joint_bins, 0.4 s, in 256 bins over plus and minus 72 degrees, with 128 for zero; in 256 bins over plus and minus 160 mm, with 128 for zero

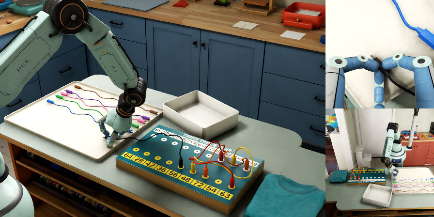R joints 23 38 106 40 50 29, 408 -65 812, -5 50 -87, 9 -86 -50, 10, tips 0 -11 127, 12 6 130, -12 6 130. Torso joints 248. Base. Camera -552 -984 1669, 71 50 -49, 57 -82 -2

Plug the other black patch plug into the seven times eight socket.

128 127 128 128 128 129 0 128 127 130 126 128 127 129 128 127 128 128 128 128
